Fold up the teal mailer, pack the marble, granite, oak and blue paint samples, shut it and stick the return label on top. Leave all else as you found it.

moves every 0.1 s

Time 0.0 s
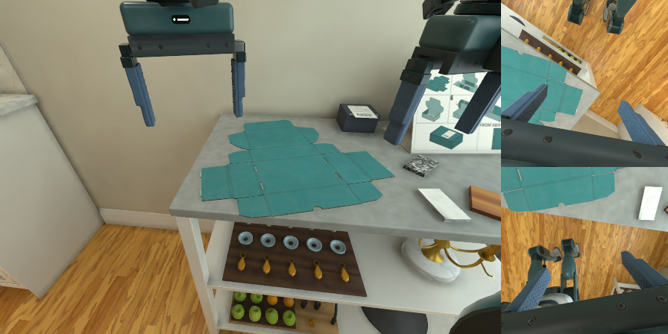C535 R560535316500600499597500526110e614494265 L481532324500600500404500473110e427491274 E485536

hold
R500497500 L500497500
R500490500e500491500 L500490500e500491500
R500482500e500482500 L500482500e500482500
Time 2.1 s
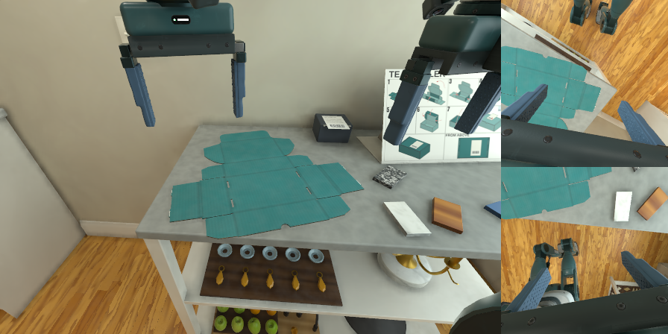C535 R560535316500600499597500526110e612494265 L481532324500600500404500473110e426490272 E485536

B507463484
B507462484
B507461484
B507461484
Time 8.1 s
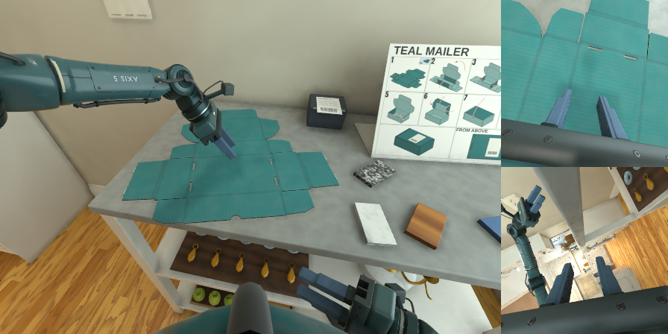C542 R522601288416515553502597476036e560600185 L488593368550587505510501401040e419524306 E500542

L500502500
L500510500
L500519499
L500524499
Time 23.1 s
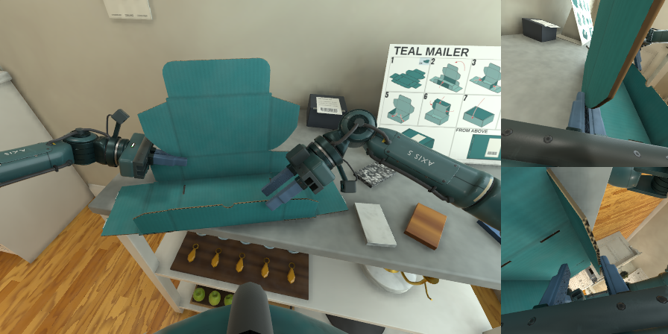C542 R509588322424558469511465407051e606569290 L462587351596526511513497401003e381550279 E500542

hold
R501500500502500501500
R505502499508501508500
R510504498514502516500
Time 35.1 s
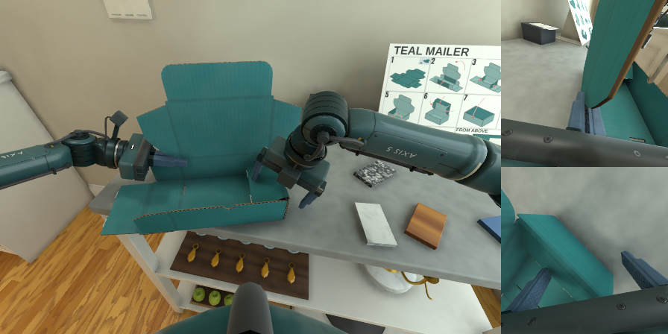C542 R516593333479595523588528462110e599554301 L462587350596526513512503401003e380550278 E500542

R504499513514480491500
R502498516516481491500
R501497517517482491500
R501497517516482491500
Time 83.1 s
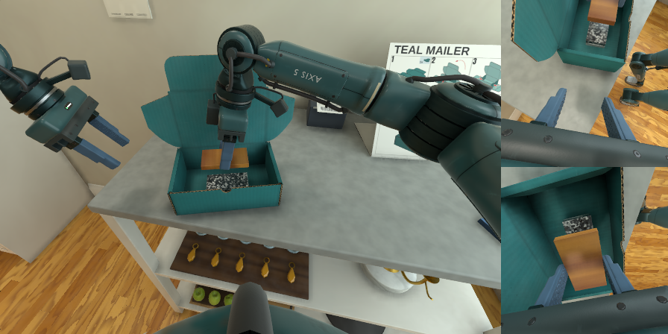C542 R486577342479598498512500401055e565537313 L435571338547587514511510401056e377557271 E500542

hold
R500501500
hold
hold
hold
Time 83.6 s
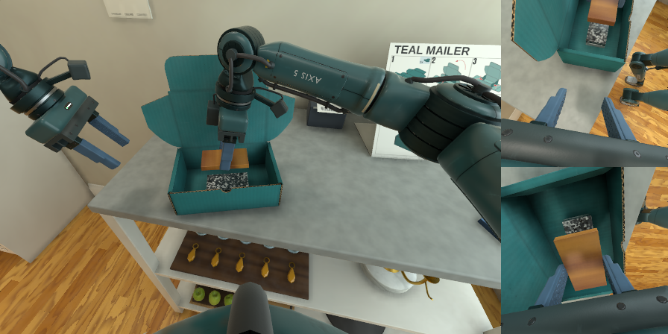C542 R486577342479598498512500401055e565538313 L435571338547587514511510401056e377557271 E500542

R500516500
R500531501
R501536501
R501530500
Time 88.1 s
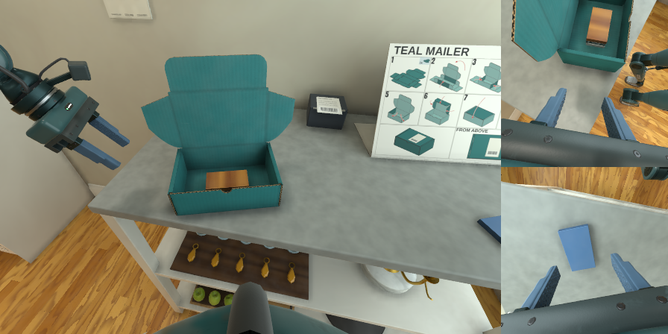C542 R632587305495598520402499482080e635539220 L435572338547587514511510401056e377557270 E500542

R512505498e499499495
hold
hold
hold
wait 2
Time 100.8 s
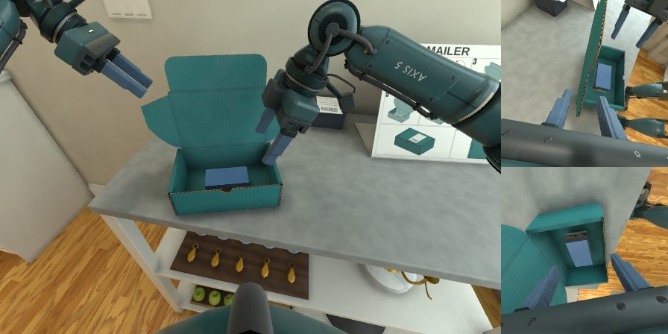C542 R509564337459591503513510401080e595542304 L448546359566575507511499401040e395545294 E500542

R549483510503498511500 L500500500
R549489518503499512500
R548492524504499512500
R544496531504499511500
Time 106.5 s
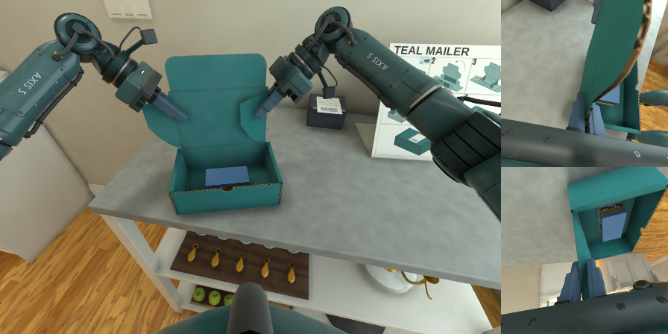C542 R503563365433574491512499401008e579546310 L463564361566574508512499401002e398554295 E500542

hold
hold
hold
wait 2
L500500500499500500540
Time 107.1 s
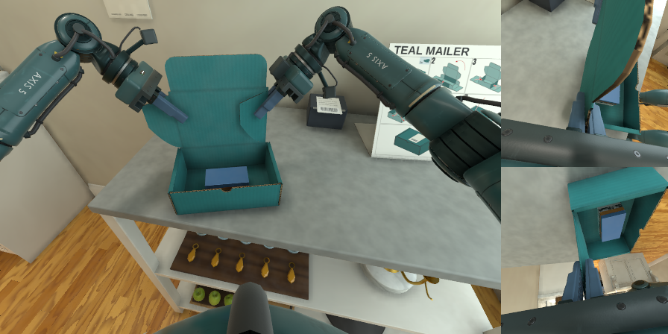C542 R504563365434574490513498401006e579546310 L463564361566574508512500401002e398554295 E500542

L500500500499500500540
L499500500499500500540
R500500501 L499500500500500500537
hold
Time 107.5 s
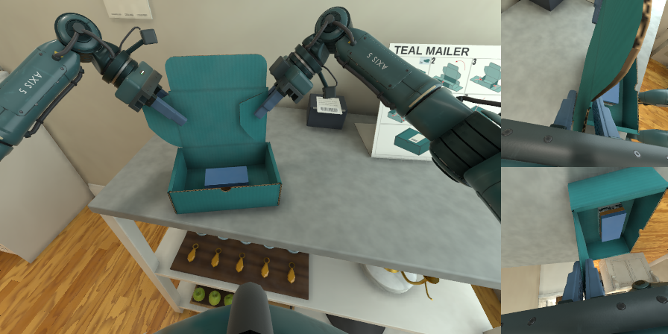C542 R504563365434574490513499401006e579546310 L463564361566574507512499401031e398554295 E500542

L500500500
hold
hold
L492500497
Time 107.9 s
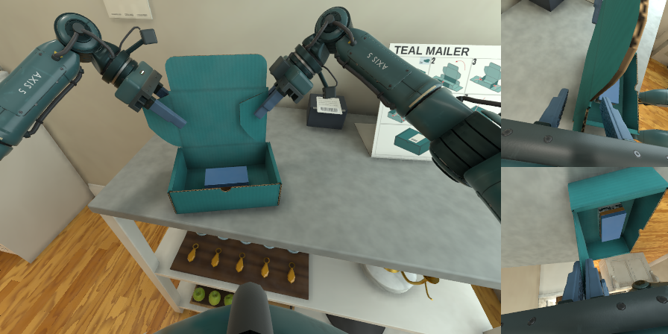C542 R504563365433574490513499401006e579546310 L463564361566574507512499401050e398554295 E500542

L477499493
L465499489
L461499487499500500500
L470499484
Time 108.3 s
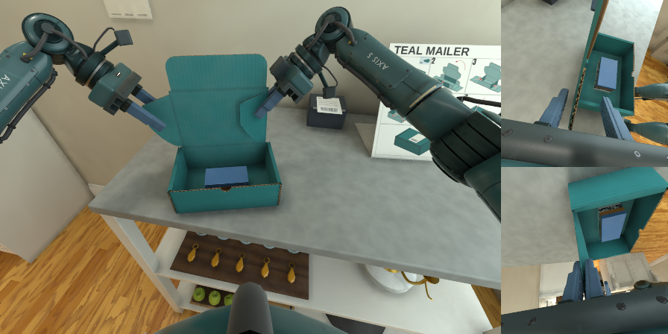C542 R504563365433574490513499401006e579546310 L451563357566574507512499401050e391554289 E500542

R500500500502501500500 L488499480501500500500
R500500499 L502500479
L508500480
R501500498505502500500 L513502480504501501500
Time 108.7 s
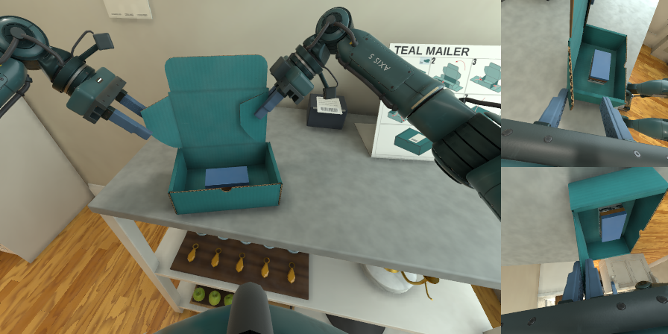C542 R504563364433574491514501401005e580546310 L449563349566574509513500401051e385555283 E500542

R501500494512502501500 L517506478512501501500
R501501490517502502500 L521510478516500502500
R500501489517502502500 L522511482516500502500
R500501491515502502500 L520510487511501501500
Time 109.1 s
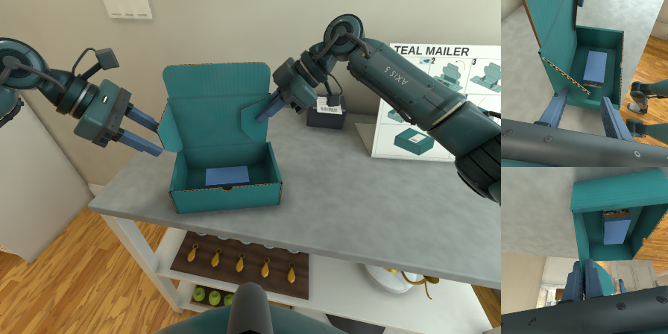C542 R504563361432573506513520403006e589550306 L457567341564573523513520403050e380558274 E500542

R500502491515502502500 L515509490
R500503489517501502500 L509510491
R501505486521500502500e527510482 L505512489
R501507485524499503500e528512479 L502515488
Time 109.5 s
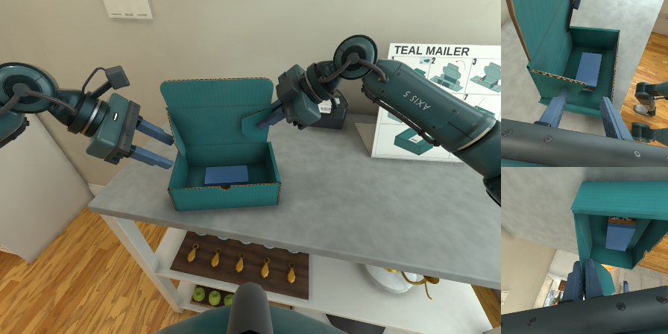C542 R505565356430567524510543410006e599554300 L461571336564572526512524404050e378559271 E500542

R501509485524499503500 L501516489
R500507488518499503500 L500513492
R500503493509499502500 L500507496501500500500
hold
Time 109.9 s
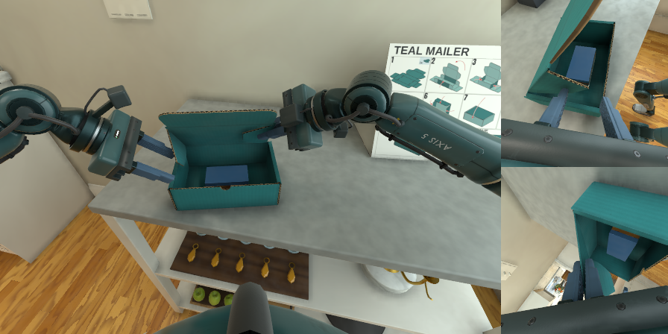C542 R505568352429557541509565424005e607559294 L461576333564572526512524404050e376560267 E500542

R499500499
hold
R499501499501499501500 L496495502500502500500
R499502498502499502500 L487488504502504500500
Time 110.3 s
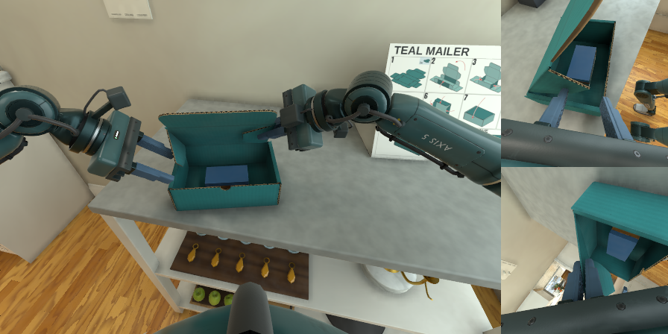C542 R505567351429557540510565425005e607559294 L460576333564572526511525404050e376560267 E500542

R499502497504500502500 L484474502506504501500
R500502497504500501500 L490459494510502501500
R500502497504500501500 L498449487512500501500
R500502498504500501500 L502447485512500501500
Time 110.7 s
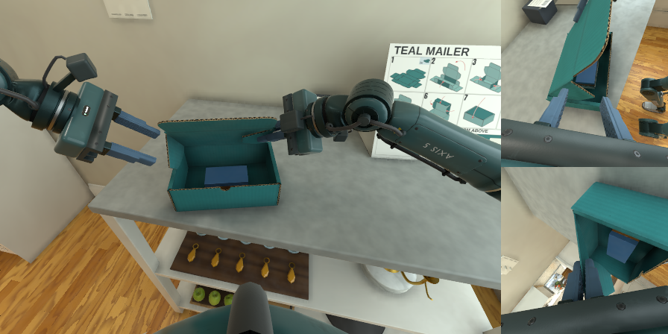C542 R505568350428554543509569428005e608560292 L456560331564569533508536407050e374554265 E500542

R500502498504500501500 L514460487509500501500
R500502498504500501500 L535481491
R500503498504500501500 L552499494
R500503498504500501500 L557505496
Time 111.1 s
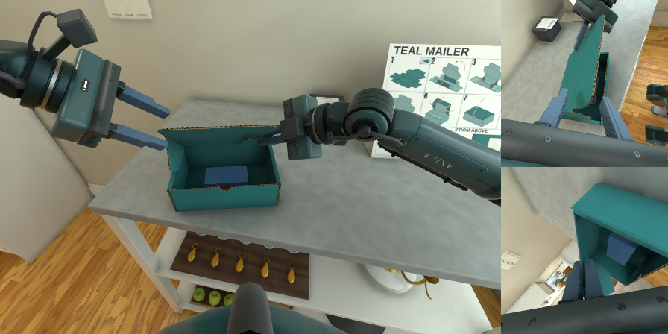C542 R505569349428551546509573432005e609561291 L469550327564567538507544410050e379553275 E500542

R501502498503500501500 L555506495
L556507494
R500500500501499501500 L547510492
L533514488
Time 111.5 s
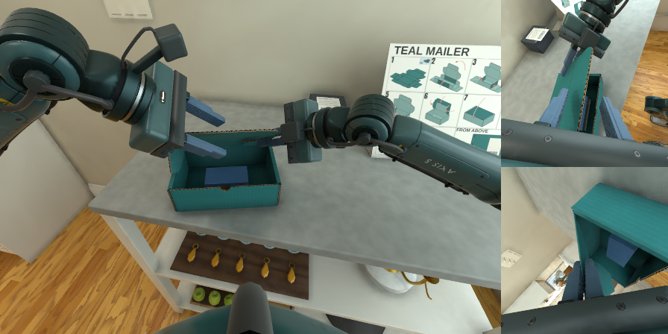C542 R505570349428550548509575434005e610562290 L491554325564567538507544410050e393555291 E500542

L516519486
R500500499502500501500 L506525487
R500499499502501501500 L502531491e493513490
R499498500502501502500 L500534497
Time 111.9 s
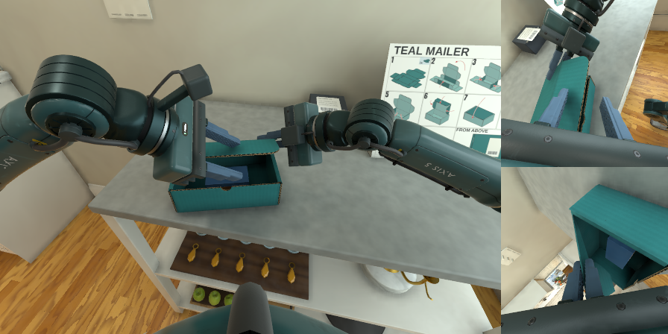C542 R506571349428549548510577436005e610563289 L495562320564566539508545411050e393559291 E500542

R499498499503501502500 L500535503
R499499497505501502500 L499535507
R500500497506500502500 L499531511
R499499497505500502500 L499528515
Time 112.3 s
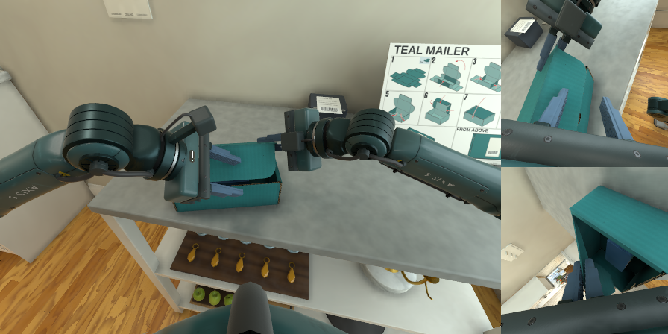C542 R506572348428545552509581442005e611565288 L495573323565565539508545411050e392565286 E500542

R499498497503500502500 L498521514
R499498497502499502500 L498512509
hold
hold
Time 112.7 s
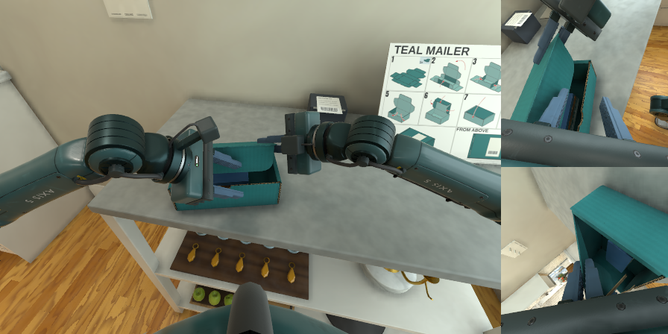C542 R506572348428543554508583445005e611566287 L495578326564566538507544411050e392567286 E500542

R499499498
R499500497502499501500 L499504502
R499503496505499502500 L500506502
R499505495508499502500 L500508501
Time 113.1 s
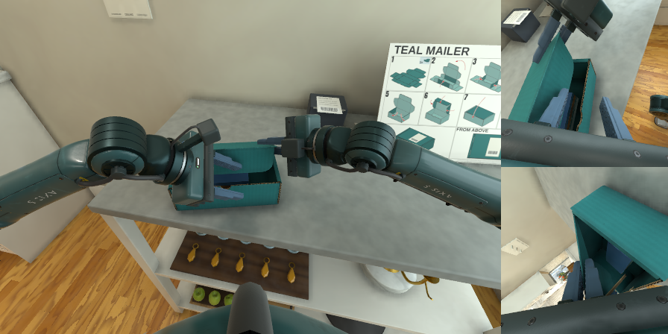C542 R506573348427540556507585449005e612567286 L495580326564567538507544410050e392567285 E500542

R499506495509499502500 L500509499500499500500
R499507494509499501500 L500508497
R499507495508499501500 L500505496
R499507495507499501500 L500501495
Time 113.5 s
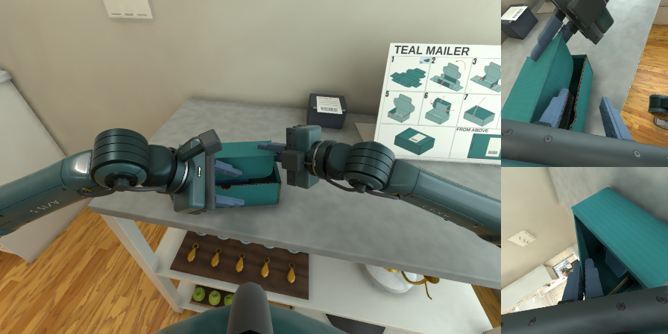C542 R506575346427531561506591460005e613572282 L495582324564567538508544410050e392569284 E500542

R499508496507499501500 L500498494
R500508496506499501500 L498490493
R500506496504499501500 L494479492
R500505497 L490471497
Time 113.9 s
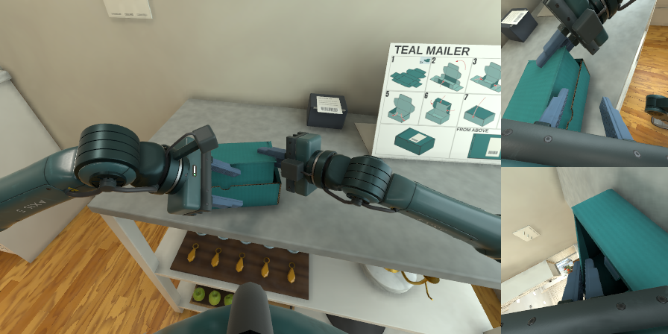C542 R506576345426526562505594467005e613576279 L494577321564567538508544410050e391567284 E500542

L486470505
L485482515
L486501525
L490512524
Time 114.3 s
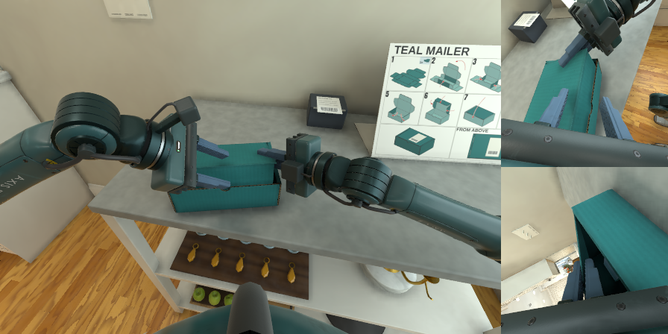C542 R506577345426526562506594467005e613576279 L489573328564567539508544411050e388563283 E500542

L495509513
hold
hold
R500501500500500500519
hold
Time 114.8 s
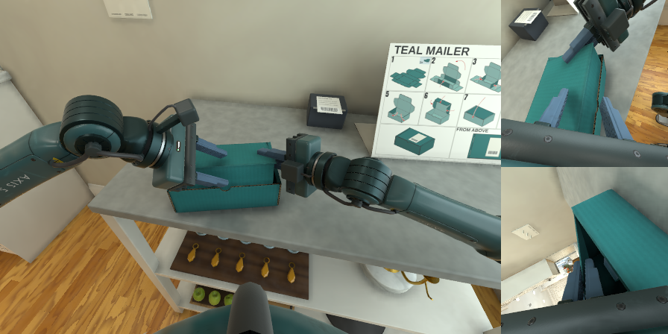C542 R506577345426526562506594467005e613576279 L488574330564567539508544411050e388564283 E500542

hold
hold
R501499499
R507497494
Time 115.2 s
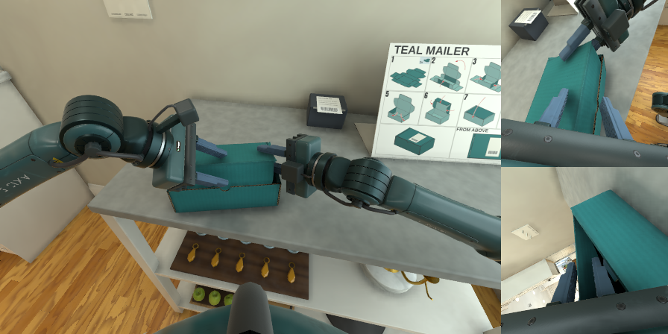C542 R506577345426526562506594467025e613576279 L488574330564567539508544411050e388564282 E500542

R513495489e516489488
R517494486
R518493486 L500502500
R522491487 L500508498
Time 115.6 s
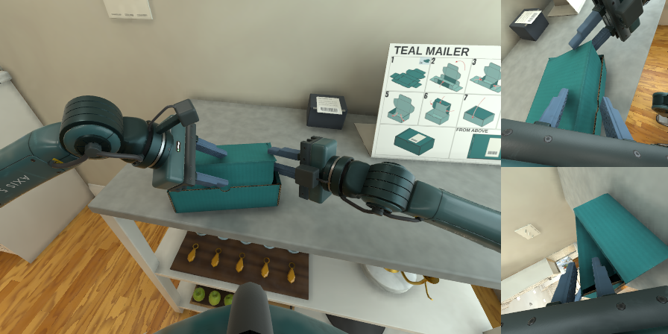C542 R512575340426526562506594467024e620571273 L488574330564566539508544411050e388564282 E500542

R527490488 L500516496
R531488490 L500520496
R531487491 L500520496
R520491495 L501517497
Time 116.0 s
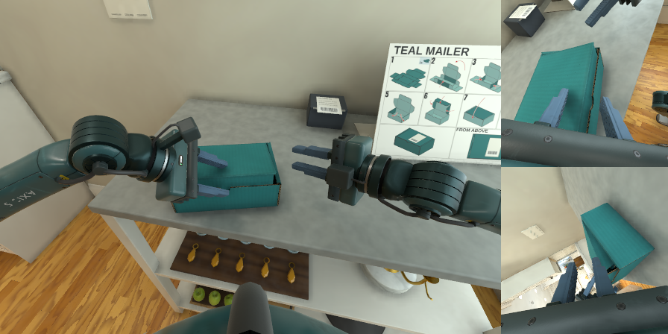C542 R524570335426526562506594467024e629560262 L488581328564566539508544411050e387567280 E500542

L501515497
R500500500 L500512498
R500500500 L500510499
L500506500
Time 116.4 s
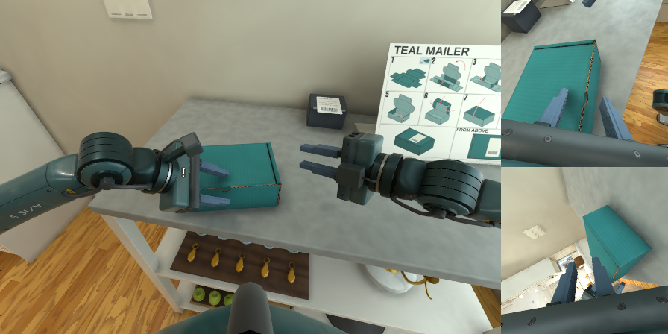C542 R526569335426526562506594467024e630558261 L488586327564566539508544411050e386569278 E500542

L500500500
L500485500
L500471500
L500476500
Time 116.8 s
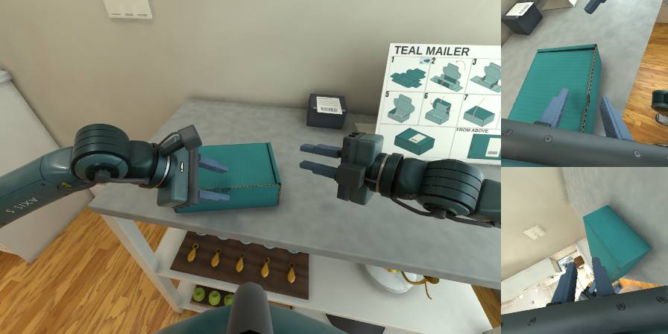C542 R526569335426526562506594467024e630558261 L488580327564567539508544411050e387567280 E500542

L500490500
hold
hold
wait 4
R501501500
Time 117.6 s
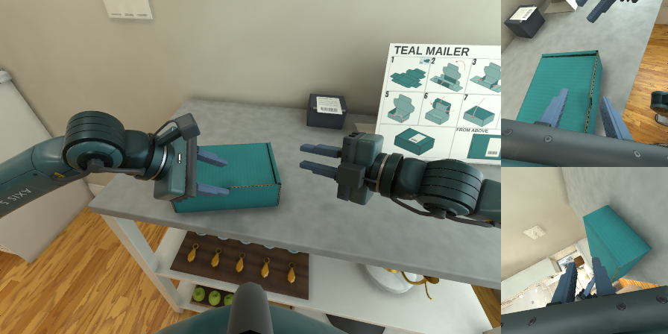C542 R526569335426526562506594467024e630558261 L488578327564567539508544411050e387566281 E500542

hold
hold
R500500500
L498493510496491496480e501496503
L494482527488476490500
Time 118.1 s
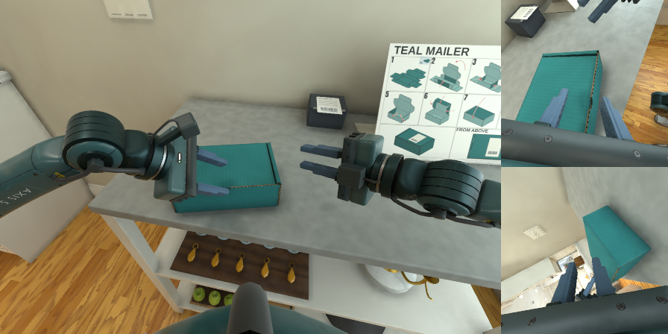C542 R526569335426526562506594467024e630558260 L488577328563566540512542410049e387565281 E500542

L492475542483464483500
L492476548482460479500
L493479551483460477500
L494484553483461476500
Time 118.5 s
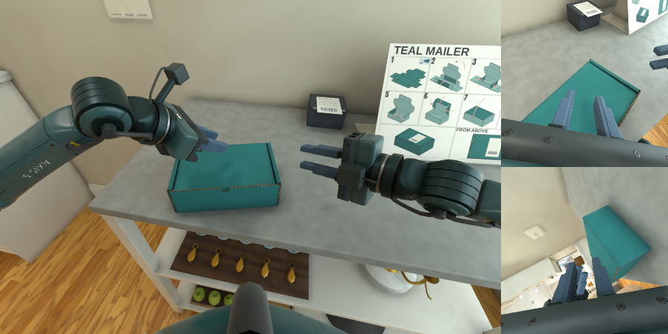C542 R526569335426526562506594467024e630558260 L485567347555562556565510425030e393566287 E500542

L496489554485462474500
L497493555487462472500
L497496554488463470500
L497498555489463468500
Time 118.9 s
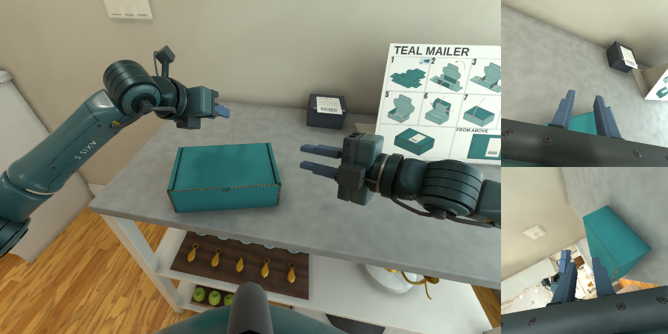C542 R526569335426526562506594467024e630558260 L483564370544555571590467470030e405571294 E500542

L497499554491465467500
L496499554492466465500
L495496554494467464500
L493494554496468463500
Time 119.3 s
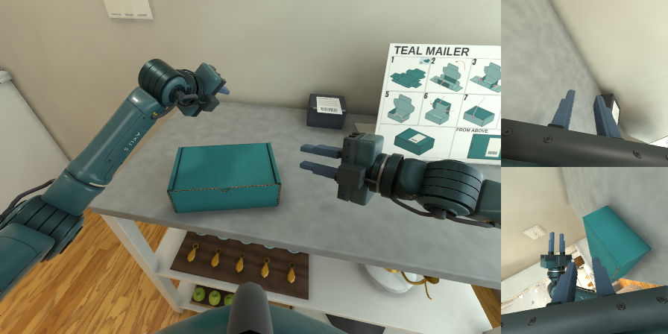C542 R526569335426526562506594467024e630558260 L481562392531545584565426516030e421577299 E500542

L494495542498476471500
L497498521500488485500
hold
hold
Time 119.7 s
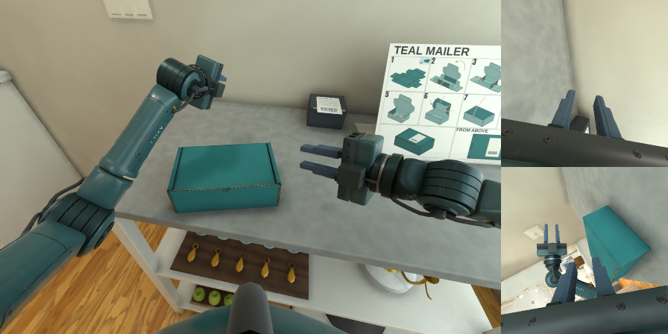C542 R526569335426526562506594467024e630558260 L480561403523539589538412529030e431578301 E500542

hold
L500500500500500500500
B500500498
B500499495
B500498491
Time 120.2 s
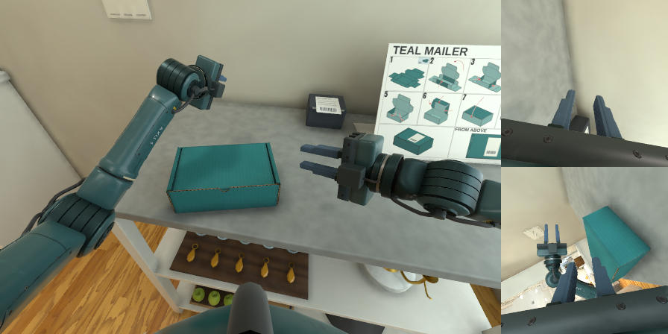C542 R526569335426526562506594467024e630558260 L480561403523539589538412529030e431578301 E500542

B500498489
B500498487
B500498486
B500497484
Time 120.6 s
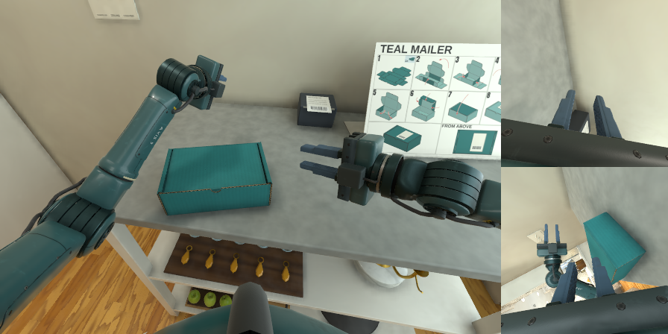C542 R526569335426526562506594467024e630558260 L480561403523539589538412529030e431578301 E500542

B500497483
B500497483
B500497483
B500497483
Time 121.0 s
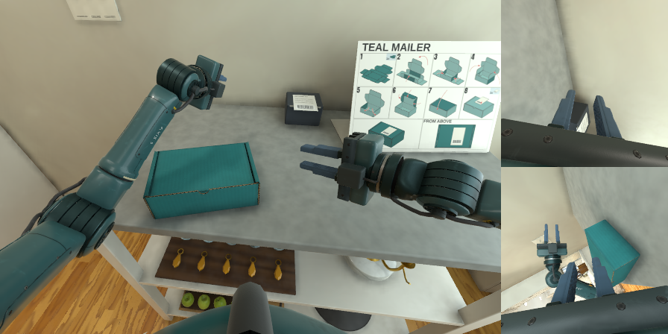C542 R526569335426526562506594467024e630558260 L480561403523539589538412529030e431578301 E500542

B500497483
B499497485
B499497487
B500498489
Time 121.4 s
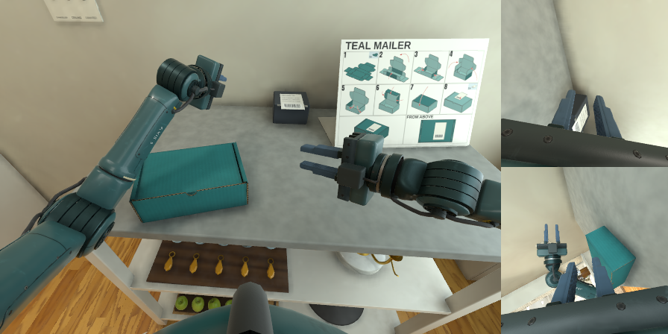C542 R526569335426526562506594467024e630558260 L480561403523539589538412529030e431578301 E500542

B500499491
B500499493
hold
hold
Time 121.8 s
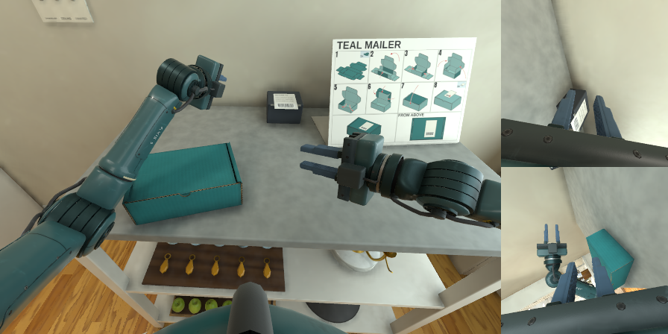C542 R526569335426526562506594467024e630558260 L480561403523539589538412529030e431578301 E500542

B500500500
B500500499
B500500498
B500500497
